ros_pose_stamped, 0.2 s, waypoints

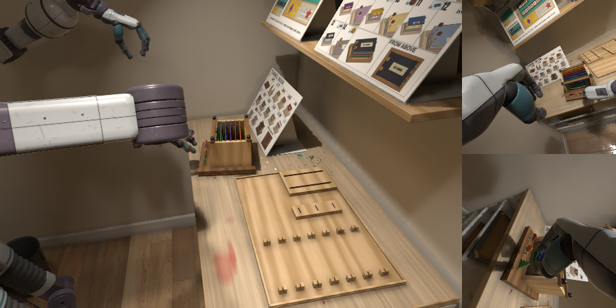R 698 168 119, 59 -22 -78, 45 89 10, 14, tips 21 34 153, 23 83 155, 9 54 93. L 588 393 461, 11 -1 -99, -99 11 -11, 30, tips 21 -33 153, 30 -83 155, 6 -83 155. Base. Camera 408 -855 746, 34 77 -54, 90 -44 -5
right_pose: {position: {x: 0.6980, y: 0.1683, z: 0.1188}, orientation: {x: 0.237, y: 0.912, z: -0.032, w: 0.332}}
right_gripper: {position: 0.0144}
right_thumb: {thumb_x: 0.0215, thumb_y: 0.0336, thumb_z: 0.1527}
right_index: {index_x: 0.0233, index_y: 0.0826, index_z: 0.1549}
right_middle: {middle_x: 0.0089, middle_y: 0.0542, middle_z: 0.0925}
left_pose: {position: {x: 0.5881, y: 0.3934, z: 0.4613}, orientation: {x: -0.664, y: 0.745, z: -0.040, w: 0.038}}
left_gripper: {position: 0.0296}
left_thumb: {thumb_x: 0.0212, thumb_y: -0.0328, thumb_z: 0.1534}
left_index: {index_x: 0.0296, index_y: -0.0828, index_z: 0.1550}
left_middle: {middle_x: 0.0058, middle_y: -0.0830, middle_z: 0.1547}
base: {forward: 0.0000, left: 0.0000, turn_left: 0.000}

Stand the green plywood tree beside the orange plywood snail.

right_pose: {position: {x: 0.6946, y: 0.1697, z: 0.1526}, orientation: {x: 0.238, y: 0.912, z: -0.035, w: 0.331}}
right_thumb: {thumb_x: 0.0213, thumb_y: 0.0337, thumb_z: 0.1527}
right_index: {index_x: 0.0232, index_y: 0.0826, index_z: 0.1549}
right_middle: {middle_x: 0.0089, middle_y: 0.0540, middle_z: 0.0921}
left_pose: {position: {x: 0.5879, y: 0.3933, z: 0.4615}, orientation: {x: -0.664, y: 0.745, z: -0.040, w: 0.039}}
left_gripper: {position: 0.0298}
left_thumb: {thumb_x: 0.0214, thumb_y: -0.0331, thumb_z: 0.1535}
base: {forward: -0.0001, left: 0.0000, turn_left: 0.000}
